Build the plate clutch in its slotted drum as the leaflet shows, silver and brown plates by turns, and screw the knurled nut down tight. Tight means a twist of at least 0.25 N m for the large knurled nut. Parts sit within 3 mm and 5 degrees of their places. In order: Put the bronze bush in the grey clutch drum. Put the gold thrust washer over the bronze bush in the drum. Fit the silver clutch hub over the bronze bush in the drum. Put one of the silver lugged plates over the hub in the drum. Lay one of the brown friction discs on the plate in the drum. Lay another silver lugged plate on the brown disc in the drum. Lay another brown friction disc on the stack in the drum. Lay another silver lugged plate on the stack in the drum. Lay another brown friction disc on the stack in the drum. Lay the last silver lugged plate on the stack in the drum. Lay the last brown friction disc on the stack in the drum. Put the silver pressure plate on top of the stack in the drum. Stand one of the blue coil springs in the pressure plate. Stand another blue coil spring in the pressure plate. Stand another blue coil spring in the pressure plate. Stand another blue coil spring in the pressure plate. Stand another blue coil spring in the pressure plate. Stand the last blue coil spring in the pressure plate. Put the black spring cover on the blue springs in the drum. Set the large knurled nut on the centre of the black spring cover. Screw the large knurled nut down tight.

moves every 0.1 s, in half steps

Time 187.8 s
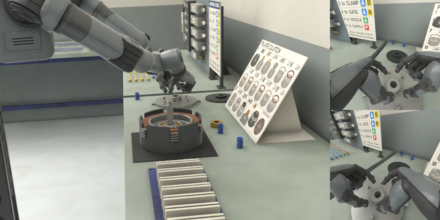C517 R510604667467581549589509545034t516512624i527581625m506544575r487540567e466545551 L502604679535581453427492432034t517488624i527419625m506456575r487460567e403505699

R503502497
hold
hold
hold
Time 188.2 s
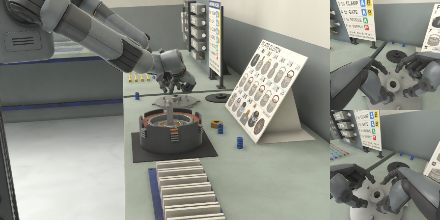C517 R510604667468581549589508545034t516512624i527581625m506544575r487540567e466545552 L502604679535581453427492432034t517488624i527419625m506456575r487460567e403505699

hold
hold
hold
R500514504 L503512497
R499526508 L504524495
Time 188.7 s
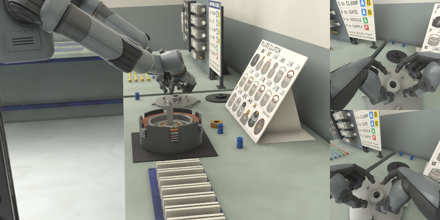C517 R510604667468581549589508545034t516512624i527581625m506544575r487540567e466545552 L502604679535581453427492432034t517488624i527419625m506456575r487460567e404506699

R499528508 L504528495
R499524506500502500500 L506522496500498500500
R498518505 L504516495
R496516505 L502514495
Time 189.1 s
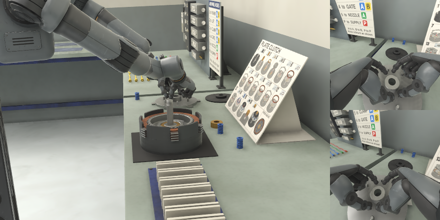C517 R510610669468581549589509544034t516512624i527581625m506544575r487540567e463546557 L503610678535581453428491431034t517488624i527419625m506456575r487460567e405510698

R496516505 L502514495
R496514505 L502514496
R499508502
R500504500 L501502498
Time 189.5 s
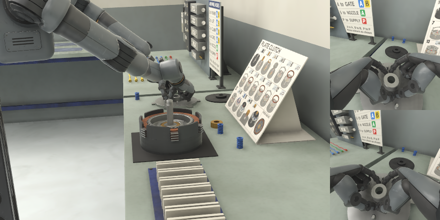C517 R509613670468581549589509544034t516512624i527581625m506544575r487540567e461546559 L504613677535581453428492431034t517488624i527419625m506456575r487460567e406513698

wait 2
L500502500
Rt501499499
hold
Rt500499500
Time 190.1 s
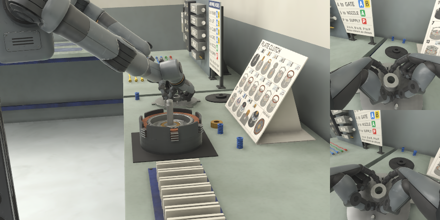C517 R509613670468581549589508544035t517511624i527581625m506544575r487540567e461546559 L504613677536581453428492431034t517488624i527419625m506456575r487460567e406513698

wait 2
Rt500503500i500497500 Lt500497500i500503500
Rt500509500i499492500 Lt500491500i499508500
Rt500512500i499488500 Lt500488500i499512500
Rt500511500i499488500 Lt500489500i499512500
Rt500499500i500498500 Lt499494500i500499500
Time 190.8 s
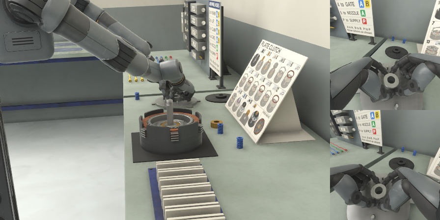C517 R509613669468581549590508544024t517518624i526574626m506544575r487540567e461546559 L504613677536581453428492431024t518481624i526425626m506456575r487460567e406513698

Rt500503499i499495498m500500499r500500499 Lt500498499i500505498m500500499r500500499
Rt500508498i499490497m500500497r500500497 Lt500494498i499510497m500500497r500500497
Lt500491498i499515497
Rt501509499i499490498m500500497r500500497 Li499513498m500500497r500500497
R496500505500502500500t501510499i499489498m500500497r500500497 L502500495500498500500t500490498m500500497r500500497
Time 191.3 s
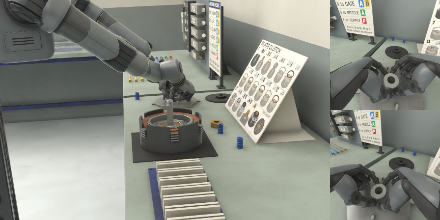C517 R509613670468581549590509544024t517518623i526573625m506544572r487540563e461546559 L504613677535581453428491431023t518481623i526426625m506456572r487460564e406513698

R492500507500506500500m500500497r500500497e497502503 L505500489500494500500m500500497r500500497
R489500510502508501500t501512498i499487497m500500497r500500497e497504503 L507502485500492500500m500500497r500500497
R487502514503508499500t503511498m500500497r500500497e493504506 L508502482500494500500
Re492504507 Lt503491499m500500497r500500497
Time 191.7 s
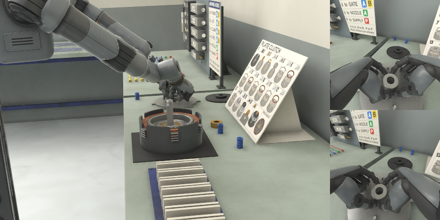C517 R509613670471581551592509539023t514519623i526573625m506544568r487540559e461546559 L504613677537582456432491427022t515480623i526426625m506456568r487460560e405515698

Rt505511499m500500497r500501498 L509504484499500497500
Li499513497m500500497r500499498
hold
Rt506514498i498484496m500501499r500502499 Lt505488498i499516496m500499498r500499499
Rt507523495i498475492r500501500 Lt506479496i498525493r500499500
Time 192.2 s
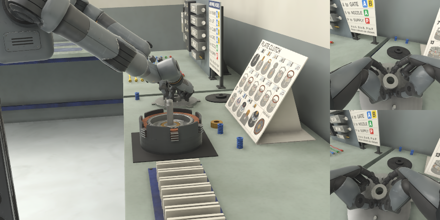C517 R509613670471581550592509538022t514520623i526572625m506545564r486542557e461546559 L504613677538581456433491426022t515479623i526426625m506455564r487458557e405515698

Rt507529493i497470490r500501500 Lt506474493i497530490r500499499
R489502515t508529492i498469489 Lt506473493i497531490
Rt508529492r500500499 Lr500499499
Rm500500499 Lt507473493
hold
L509502484
R489498515 L509500484
R490496513 L509496484
R490492513 L509492484
